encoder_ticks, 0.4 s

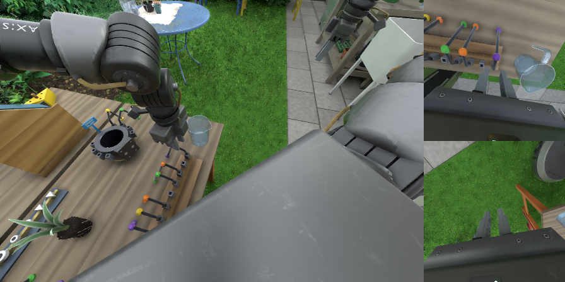R joints -15 130 -18 77 -53 49 -118, 395 -705 262, 12 7 -99, -54 84 0, 16. L joints 114 -9 -98 107 -70 19 67, 376 -67 160, -2 -2 -100, 63 -77 0, 24. Torso joints 671. Base. Camera 110 -36 553, 46 -28 -84, -51 -86 0
1880,3523,1843,2922,1444,2608,705,16,3340,1950,933,3261,1250,2268,2805,24,671,0,0,2048

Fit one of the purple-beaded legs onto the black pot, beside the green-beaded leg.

1881,3524,1843,2923,1444,2608,706,16,3335,1934,942,3258,1244,2269,2864,24,671,0,0,2048
